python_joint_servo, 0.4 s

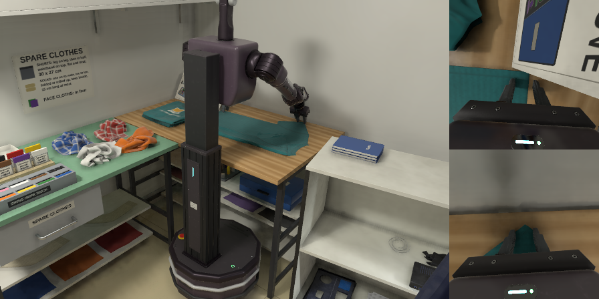R joints 51 2 -42 34 -26 -46 56, 726 -82 818, 47 2 -88, 5 -100 0, 36. L joints 83 32 -126 50 -60 9 28, 574 408 816, -2 21 -98, 100 7 0, 37. Torso joints 790. Base. Camera -1281 -1077 1661, 70 56 -43, 63 -77 2
right.servo_j([0.889, 0.035, -0.733, 0.592, -0.446, -0.807, 0.976])
right.gripper.move(0.036)
left.servo_j([1.447, 0.563, -2.202, 0.871, -1.045, 0.153, 0.496])
left.gripper.move(0.037)
torso.move(0.790)
base.move(0.000, 0.000, 0.000)

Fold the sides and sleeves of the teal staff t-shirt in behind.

right.servo_j([0.900, 0.016, -0.736, 0.545, -0.428, -0.785, 0.960])
left.servo_j([1.430, 0.549, -2.204, 0.841, -1.036, 0.163, 0.490])
